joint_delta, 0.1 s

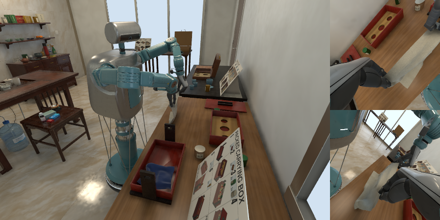R joints 114 38 -115 112 116 -38 -32, 420 -62 174, -1 1 -100, 0 100 1, 0, tips 12 39 125, 20 45 124, 2 47 125. L joints 123 38 -119 117 92 -66 71, 421 150 176, -46 4 -89, -89 7 46, 0, tips 15 -45 125, 26 -50 126, 4 -46 125. Torso joints 279. Base. Camera 661 -1033 664, -25 85 -47, 96 27 -3

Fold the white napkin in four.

R441484508429502511434500t506523491i499489495m502493497 L453470482422482535464500t502478491i493515493m501506497 B500500500
